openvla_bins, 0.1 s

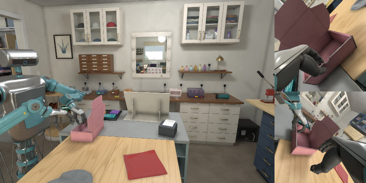R -447 210 965, 19 91 38, 71 -39 59, 60, tips 15 9 124, 21 84 125, 4 85 126. L -446 248 1220, 8 97 21, -98 4 20, 16, tips 15 -31 124, 20 -63 125, 5 -62 125. Base. Camera 585, -1 -97 -22

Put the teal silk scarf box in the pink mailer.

128 128 128 128 128 128 160 128 128 128 128 128 128 128 128 128 128 117 126 128 128 128 64 128 127 128 128 128 128 128 129 128 128 128 128
